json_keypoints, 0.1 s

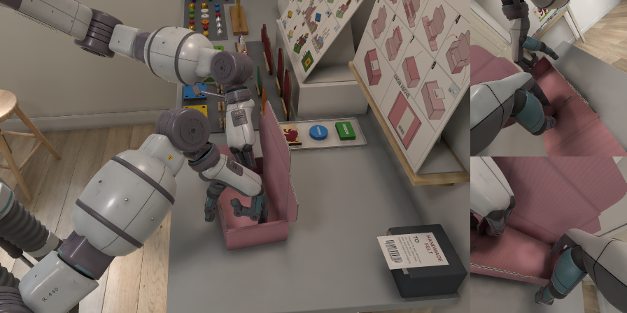R 580 -80 52, -10 -14 -99, 98 -18 -8, 64, tips 21 0 154, 21 116 155, 9 54 93. L 615 101 28, 16 -7 -99, -6 100 -8, 8, tips 21 -38 153, 23 -78 155, 9 -54 82. Base. Camera 554 -675 775, 3 74 -67, 100 -7 -2
{"right": {"points": [592.5, -63.1, 170.1, 538.5, -72.1, 55.2, 621.4, -87.0, 48.5], "thumb": [21.5, 0.2, 153.8], "index": [21.4, 115.8, 154.8], "middle": [8.8, 54.3, 92.9]}, "left": {"points": [596.5, 108.9, 146.4, 614.5, 114.9, 27.1, 616.1, 87.2, 29.2], "thumb": [20.5, -37.6, 152.8], "index": [23.4, -77.7, 154.7], "middle": [8.7, -53.9, 82.5]}, "base": [0.0, 0.0, 0.000]}

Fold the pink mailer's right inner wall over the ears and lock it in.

{"right": {"points": [592.3, -63.0, 166.0, 538.0, -72.1, 51.4, 620.4, -86.9, 44.3], "thumb": [21.4, 0.7, 153.4], "index": [21.3, 115.5, 154.5], "middle": [8.8, 54.4, 92.4]}, "left": {"points": [596.4, 109.2, 139.2, 613.3, 116.0, 19.7, 615.1, 87.3, 21.8], "thumb": [21.4, -37.8, 152.8], "index": [22.8, -78.9, 154.7], "middle": [8.7, -54.9, 95.4]}, "base": [-0.1, 0.0, 0.000]}
